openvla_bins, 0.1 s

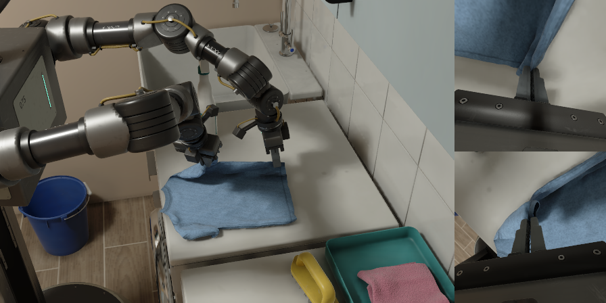R -57 26 1477, 18 47 86, 93 20 -31, 4. L 133 27 1515, 19 77 61, -7 -61 79, 2. Base. Camera 995, -3 -80 -61

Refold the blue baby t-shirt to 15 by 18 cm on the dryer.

127 131 124 128 135 133 15 128 130 127 131 129 128 0 128 128 128
